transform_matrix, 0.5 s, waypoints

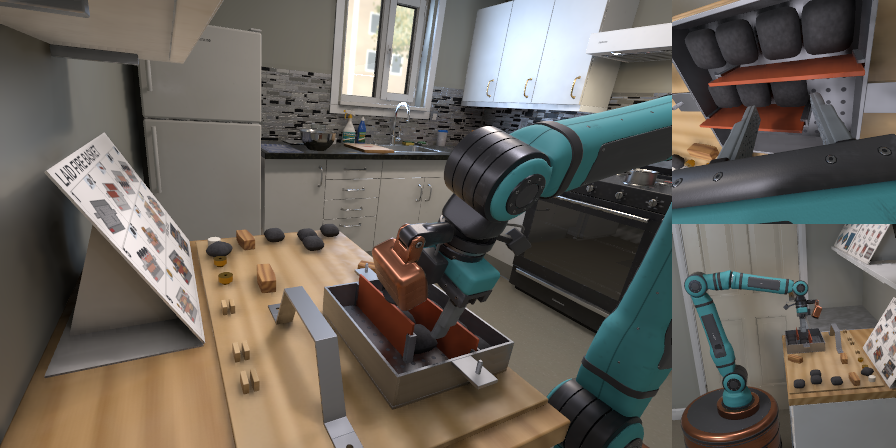R 479 18 82, 7 -28 -96, -26 92 -29, 58. Camera 716 420 355, -22 -92 -32, -98 20 7
matrix: -0.964 -0.256 0.073 0.479 -0.266 0.921 -0.283 0.018 0.005 -0.292 -0.956 0.082; gripper: 0.058

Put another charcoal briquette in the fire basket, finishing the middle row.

matrix: -0.669 -0.736 0.101 0.514 -0.741 0.650 -0.169 -0.116 0.059 -0.188 -0.980 0.105; gripper: 0.057
